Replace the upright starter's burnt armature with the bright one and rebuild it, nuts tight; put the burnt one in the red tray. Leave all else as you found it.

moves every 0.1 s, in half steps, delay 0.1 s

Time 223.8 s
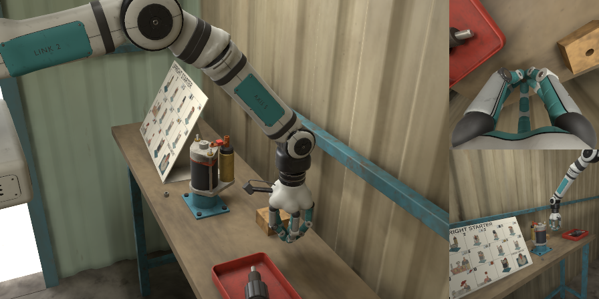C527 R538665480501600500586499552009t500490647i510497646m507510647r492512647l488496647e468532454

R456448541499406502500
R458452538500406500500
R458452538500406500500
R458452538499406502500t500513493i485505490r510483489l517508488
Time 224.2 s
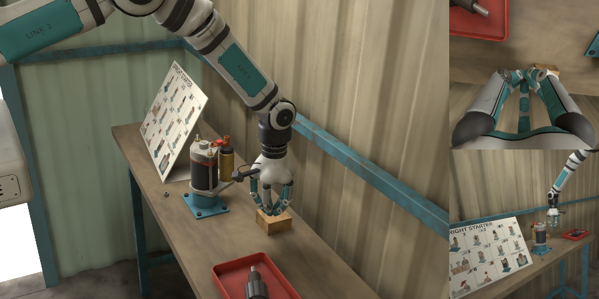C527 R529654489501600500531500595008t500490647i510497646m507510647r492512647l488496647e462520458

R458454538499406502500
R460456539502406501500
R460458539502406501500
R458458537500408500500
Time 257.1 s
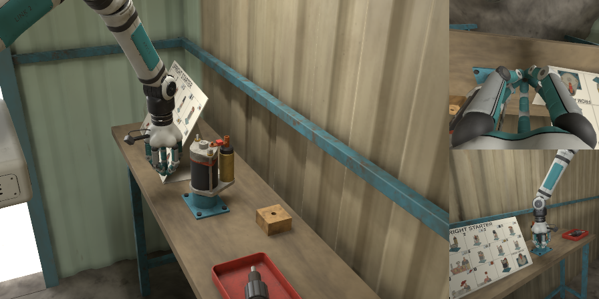C527 R459658547501600500537500593009t500489646i512496646m509510646r493510647l489496646e428515493

R509428496499402502500
R511434497500402500500
R511440497500402500500
R513442498500400500500
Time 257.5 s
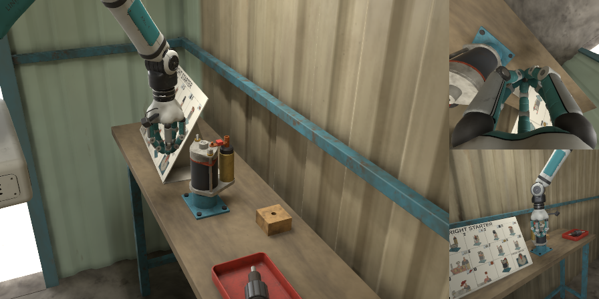C527 R462642547500600500469500595009t500489646i512496646m509510646r493510647l489496646e426504487

R515442498500400500500
R521444497500400500500
R526446495500400500500
R533450497500400500500i486507491m487488490l516504490
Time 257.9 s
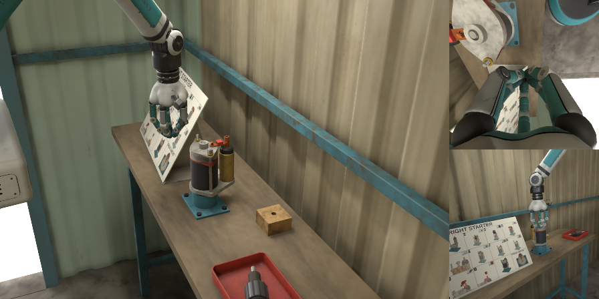C527 R465630547500600500412500548009t500489646i512496646m509510646r493510647l489496646e425499482

R542458497500402500500
R550468498500406500500
R556492497501412498500
R556516497501420498500
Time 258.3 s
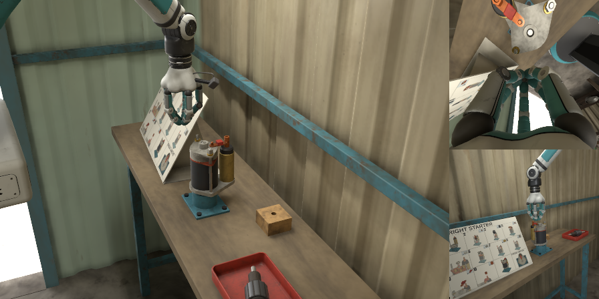C527 R475621547499600500403499476009t500489646i512496646m508511646r492510647l490496646e427498479

R537532497500446500500
R515534498500474500500
R502522497501490498500
R498506496t500510494i486506491l515506489
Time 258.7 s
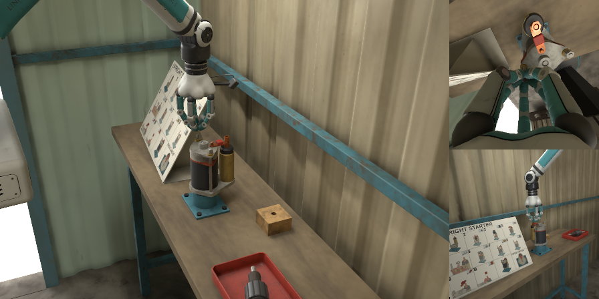C527 R483627547499600500421499438009t500489646i512496646m508511646r492510647l490496646e432504481

hold
hold
hold
hold
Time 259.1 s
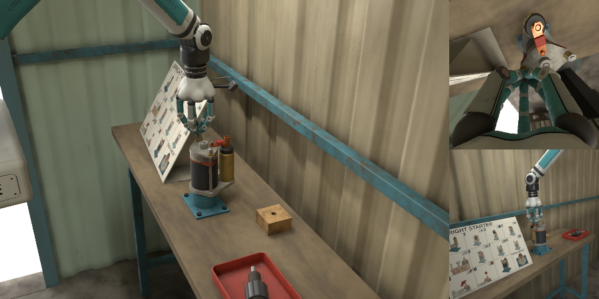C527 R483628547500600500422500437009t500489646i512496646m508511646r492510647l489496646e432504482

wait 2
R499500497
R500500500500498500500
R498502499
R499504497
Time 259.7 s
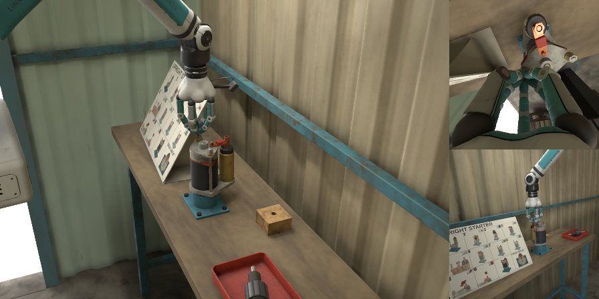C527 R483628547500600500422500437009t500489646i512496646m508511646r492510647l489496646e433505482

R500506496
R499508497
R498510496m487487489r512486489l515506490
R498510496
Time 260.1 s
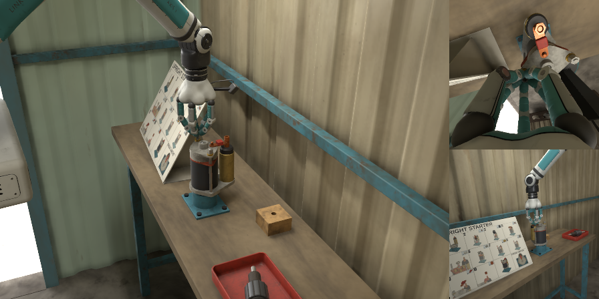C527 R483630547500600500422500437009t500489646i512496646m508511646r492510647l489496646e433506482

R499510497
R499506497
hold
hold
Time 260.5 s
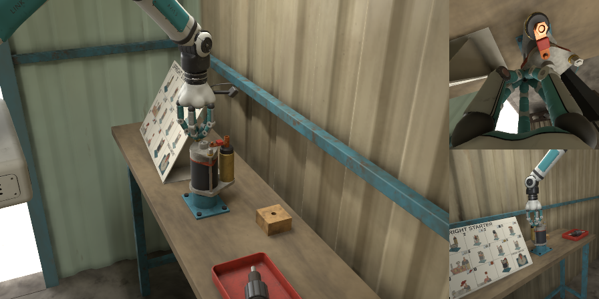C527 R483632547500600500422500437009t500489646i512496646m508511646r493510647l489497646e433507483

R499500497500544500500t500511494i485506490m486486488r512484487l517506489
R499500497500588500500t500512493i483507489m485485486r513483486l518506488
R499500497500604500500
R498500496500606500500
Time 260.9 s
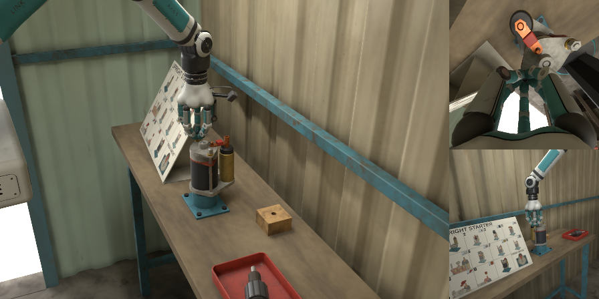C527 R483632547500600500403500474009t500489646i512496646m508510646r493510646l489496646e434507483

R498500496500606500500
R498500496500604500500
R498500496500604500500
R498500496500604500500
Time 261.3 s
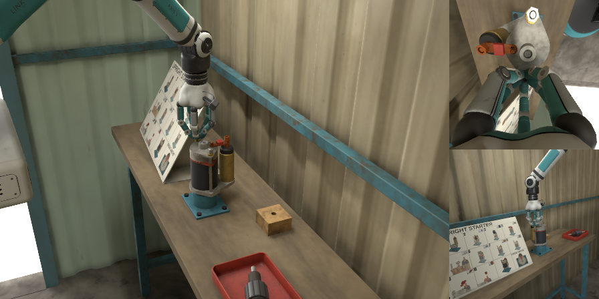C527 R483632547500600500414500551009t500489646i512496646m508510646r492510646l489496646e434507483

R498500496500604500500
R498500496500606500500
R497500498500606500500
R497500498500604500500
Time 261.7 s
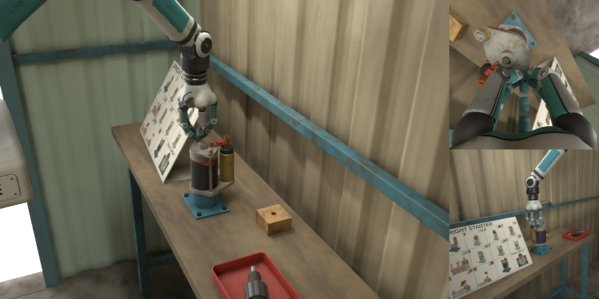C527 R483632547500600500477500597009t500489646i512496646m508510646r492510646l489496646e433507483

R497500498500604500500
R498500499500604500500
R498500499500604500500
R498500499500604500500
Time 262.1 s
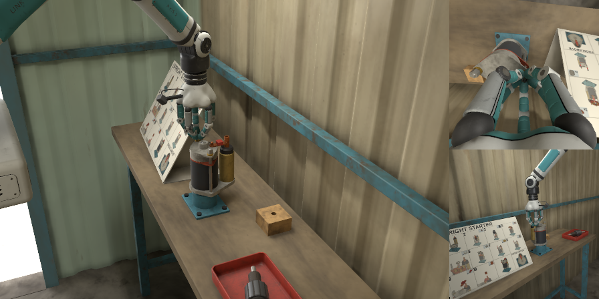C527 R483632547500600500553500585008t500488646i512496646m508510646r492510646l489496646e433507483

R498500499502604501500
R498500499502604501500
R499500497500606500500
R499500497500606500500
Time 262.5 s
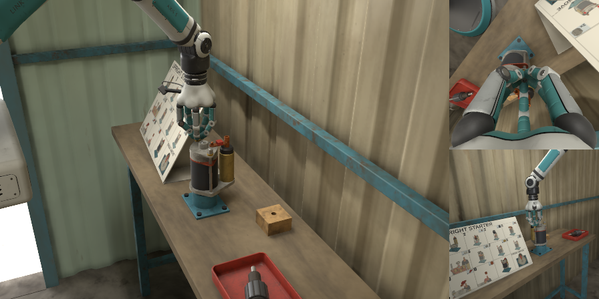C527 R483632547500600500598500522008t500489646i511496646m508510646r492510646l489496646e433507483

R499500497500604500500
R499498497500604500500
R499500497501604498500
R499500497501604498500
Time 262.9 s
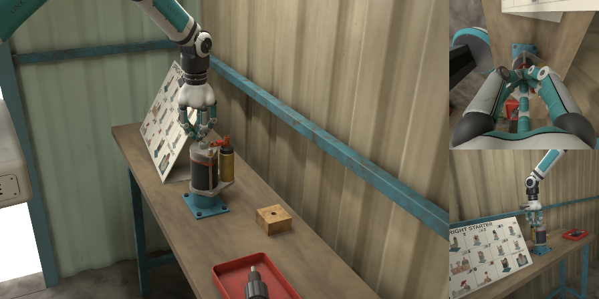C527 R483633547500600499584500446008t500489646i511496646m508510646r492510646l489496646e433507483

R499498497500604500500i485508489m485486487l518507488
R499500497502606501500
R499500497501606498500t500511494i486507491m487487489r512485488l516507490
R500498496500604500500t500505498i494503497m494494496r506493496l508503496
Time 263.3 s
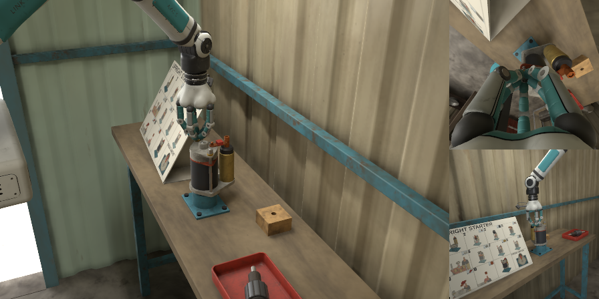C527 R483633547500600500520500402009t500489646i511496645m508510646r492510646l489496646e434507483

R500500496500604500500t500499500i500500501m501500500r501500500l501500500
R500500496500578500500i501500500r500501500l500500499
R499500497500534500500m500501499r500500499l500500499
R499500497500480500500t500500499i501500499r499500499l500500499
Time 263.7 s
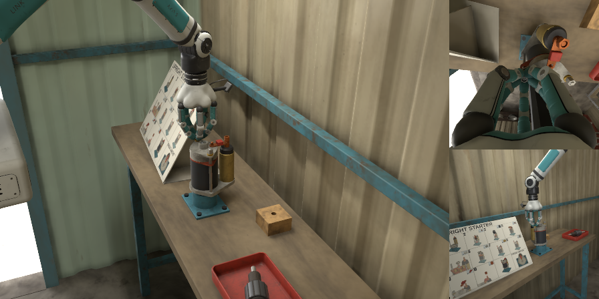C527 R483633547499600500457500410012t500487647i513495647m510511646r491511647l487496647e434507483

R498498496501430498500t500498499i502500499m500502499r499501499l499499499
R498498496501402498500t500494499i506498499m503505500r497505499l494498499
R499498497500396500500t500491500i507498501m504506501r496507500l492498500
R499498497500396500500r497505500
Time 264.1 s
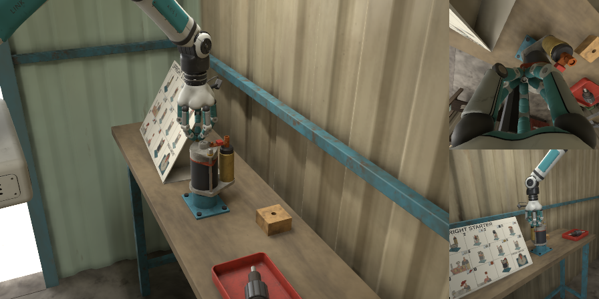C527 R483633547500600500510500400018t500483645i516495645m510514645r490514646l485494645e433507483

R499496497500396500500t500497501l496499501
R499496497500394500500
R499498497500394500500
R499498497500396500500
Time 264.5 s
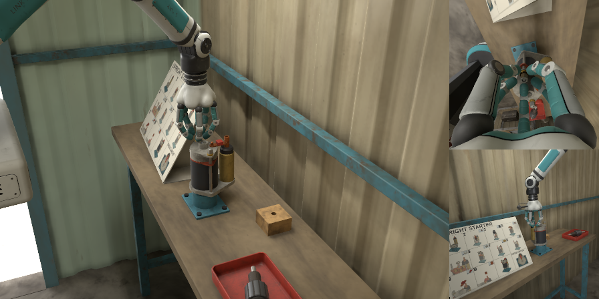C527 R483633547500600500578500437027t500478646i520493647m513517646r487517646l479493646e433507483

R499498497500396500500
R499498497500396500500
R498498496500396500500
R498498496500396500500
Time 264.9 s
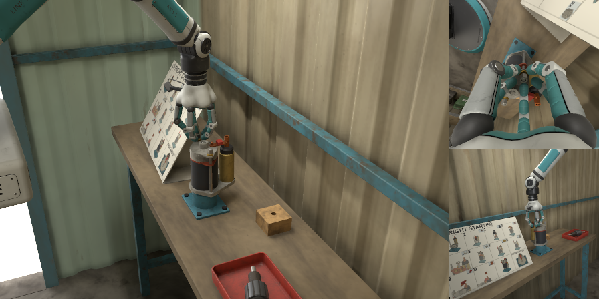C527 R483633547500600500599500511027t500478646i520493647m513517646r487517646l479493646e433507483

R499496497500396500500
R499496497500396500500
R499498497500396500500
R499498497500396500500
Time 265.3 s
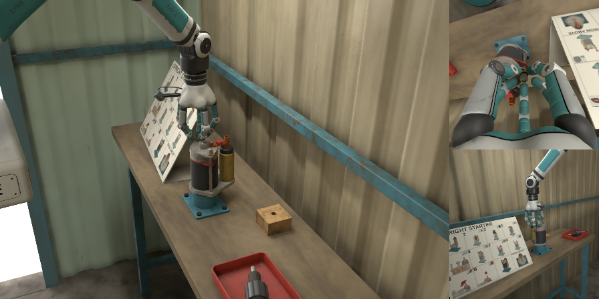C527 R483633547500600500562500579027t500478646i520493647m513517646r487517646l479493646e433507483

R499498497500396500500
R499498497500396500500
R499498497500396500500
R499498497500394500500
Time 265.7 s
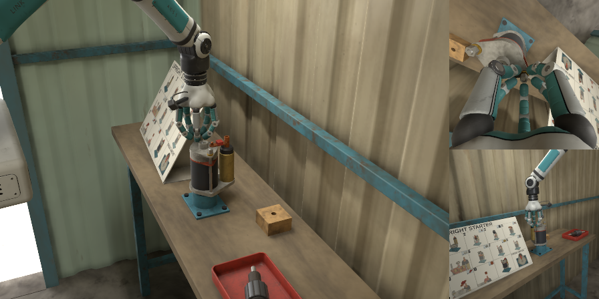C527 R483633547500600500487500599027t500478646i520493647m513517646r487517646l479493646e433507483

R498498496500394500500
R498498496500396500500
R499496497500396500500
R499496497500396500500
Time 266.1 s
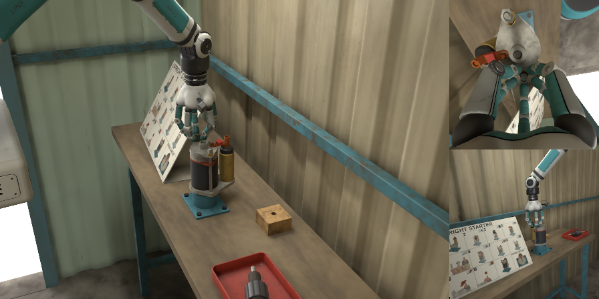C527 R483633547500600500420500560027t500478646i520493647m513517646r487517646l479493646e433507483

R499498497500396500500
R499498497500396500500
R499498497501396498500t500502500i497501500m498498500r501499500l502501500
R498498496501396498500t500505500i495502500m497496500r502497500l504502500
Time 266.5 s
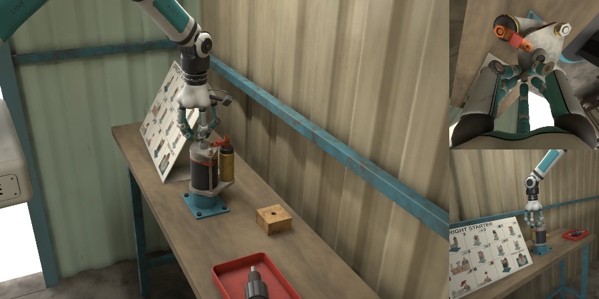C527 R483633547500600500401500485027t500478646i520493647m513517646r487517646l479493646e434507483

R498498496500408500500
R499498497500448500500t500505500i495502500m497496500r502497500l504501500
Rt500505500i495502500m497496500r503497500l504501500
Rt500505500i495502500m497496500r503497500l504501500
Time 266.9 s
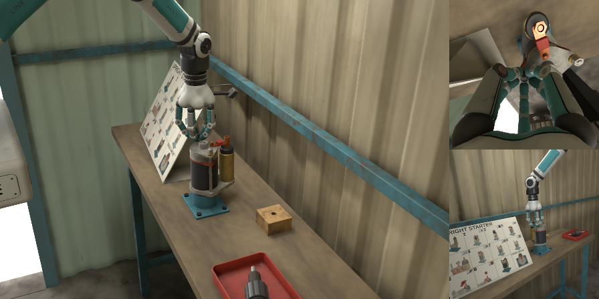C527 R483633547500600500422500437018t500484647i515495647m510513647r489515646l483495646e433507483

R500496496502500501500t500505500i499500499m497496500r503496500l505502500
Rt500499500r503496500l505502500
R498498496500500500500t500499499i500500499m500499499r503496500l503501500
R498498496500514500500t500505497i494502497m496494496r502496497l505501497
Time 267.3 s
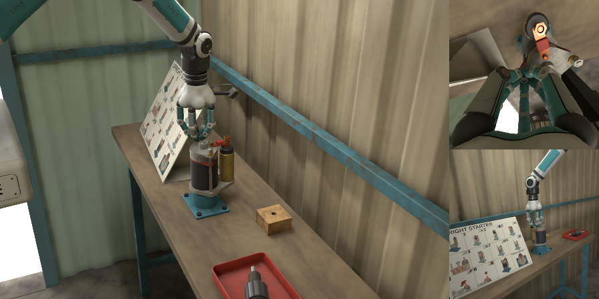C527 R483633547500600500422500437012t500486647i514496647m508511648r492511647l487496648e434507483

R499498497500552500500t500511495i487504494m492490493r505492494l511503493
R499498497500588500500t500513494i484505492m490488492r507490492l514504491
R499498497500602500500t500513494i485505492m491487491r507489492l515504491
R499498497500604500500t500514492i483505489m490485489r509487490l518504489
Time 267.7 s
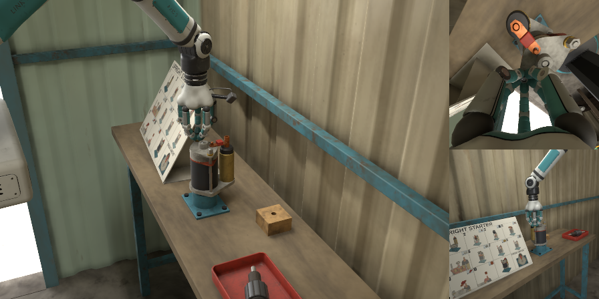C527 R483633547500600500402500479009t500487647i512497646m507510647r493510646l488497647e434507483

R499498497500606500500t500515491i481505488m489483487r510485488l520504487
R499498497500606500500
R499496497500604500500
R499496497500604500500r509485489l519503487
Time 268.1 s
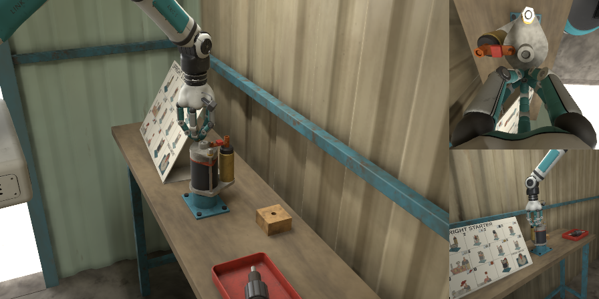C527 R483633547500600500417500555008t500488647i511497646m506510647r493510646l488497646e434507483

R499496497500604500500
R499496497500604500500
R499496497500604500500
R499496497501604498500
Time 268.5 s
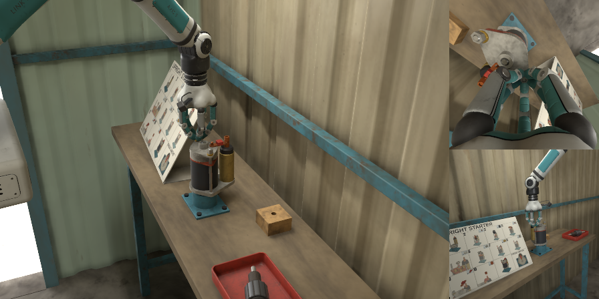C527 R483633547500600499480500598008t500488647i512497646m506510647r493510646l488497646e434507483

R499496497501606498500
R499496497500606500500
R499496497502604501500
R499496497501604498500
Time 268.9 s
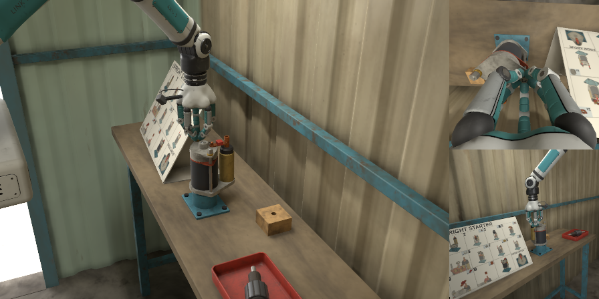C527 R483633547500600499556501583008t500488647i511497646m506510647r493510646l488497646e433507483

R499496497500604500500i481504488l520502488
R499496497500604500500
R499496497500606500500
R499496497501606498500
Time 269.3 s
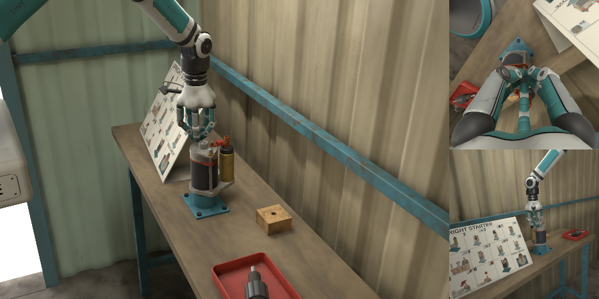C527 R483633547500600499598500518008t500488647i511497646m506510646r493510646l488496646e434507483

R498496496501604498500
R498496496500604500500
R499496497500604500500
R498496496500604500500i481503488m490483488l520502487
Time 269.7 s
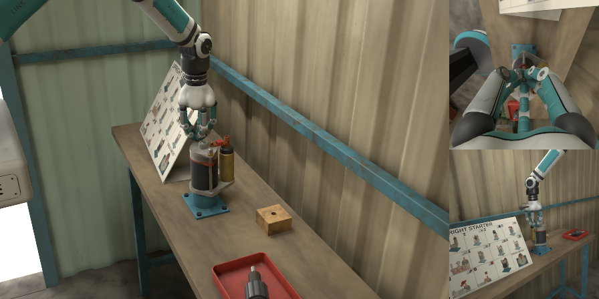C527 R483633547500600500581500442008t500487647i511497646m506510646r493510646l488496646e434507483

R498496496500604500500
R498496496500604500500
R498496496501604498500t500513493i485503491m492487491r507488492l516502490
R499496497501606498500t500505498i494501497m497495497r503495497l506501497
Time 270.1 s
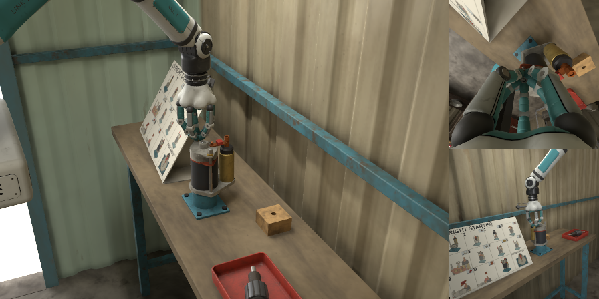C527 R483633547500600500516500401008t500487647i511497646m507510646r493510646l488496646e434507483

R499496497500602500500t500499500i501500500m500501500r500501500l499500500
R499498497500568500500
Rt500499499m500500499r499500499
R498498496500470500500i501500499m500500499r499500499l500499499
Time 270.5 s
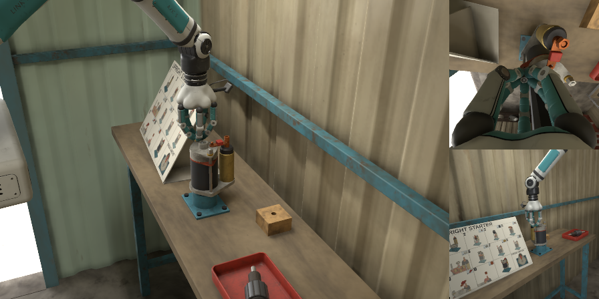C527 R483633547500600500457500409012t500486647i513496647m508511647r493512646l486497647e434507483

R499498497500422500500t500498499i502499499m501502499r498501499l498498499
R499498497500400500500t500494500i506498500m504506500r496505501l494497500
R499498497500396500500t500493500i508497500m506508500r495506501l493497500
R498496496500396500500t500495500i506498500m505505500
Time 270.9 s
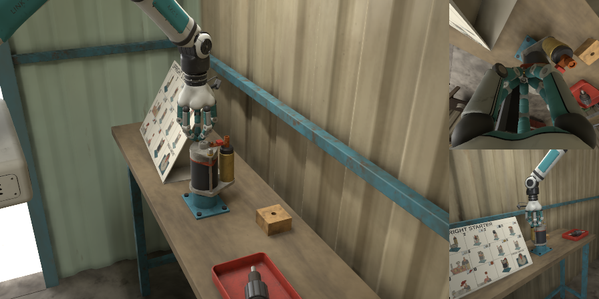C527 R483633547500600500513500401019t500482647i517495646m510514646r490514646l483495646e434507483

R498496496500396500500i503499500m502502500r498502500l498499500
R499498497500396500500
R499498497500396500500
R499498497500394500500
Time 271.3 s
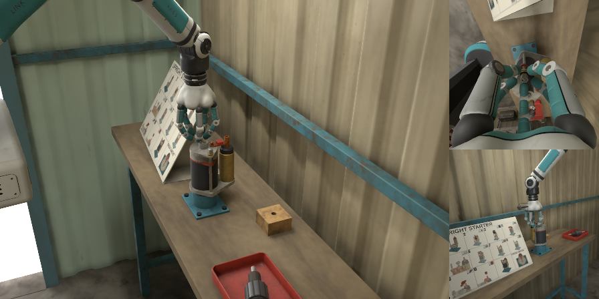C527 R483633547500600500580500440027t500478646i521494646m513518646r487517646l480493646e433507483

R499498497500394500500
R499498497500396500500
R499498497500396500500
R499498497500396500500
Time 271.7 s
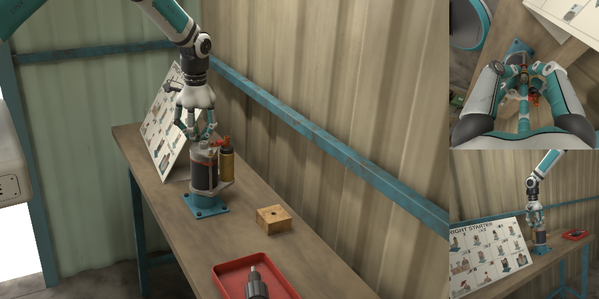C527 R483633547500600500599500515027t500478646i521494646m513518646r487517646l480493646e433507483

R499496497500396500500
R499496497500396500500
R499498497500396500500
R498498496500396500500
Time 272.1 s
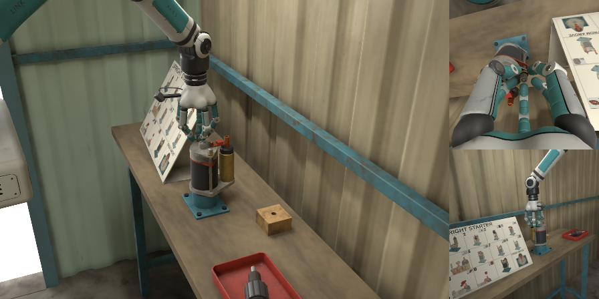C527 R483633547500600500558500581027t500478646i521494646m513518646r487517646l480493646e433507483

R498498496500396500500
R499498497500396500500
R499498497500396500500
R499498497500394500500
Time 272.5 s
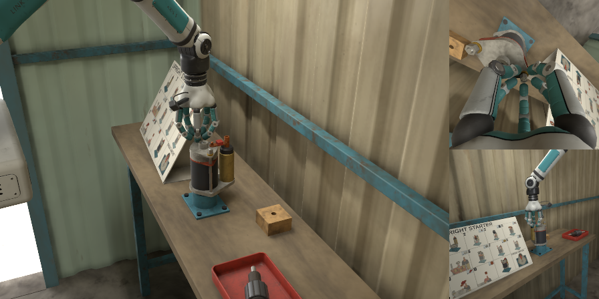C527 R483633547500600500483500599027t500478646i521494646m513518646r487517646l480493646e434507483

R499496497500394500500
R499496497500396500500
R499498497500396500500
R498498496501396498500
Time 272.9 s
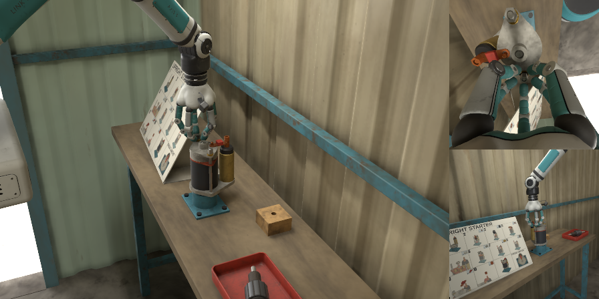C527 R483633547500600500418500557027t500478646i521494646m513518646r487517646l480493646e434507483

R498498496501396498500
R499498497500396500500
R499498497500396500500t500503500i498500500m499498500r502499500l502501500
R500498496500396500500t500505500i496501500m498497500r503497500l504501500
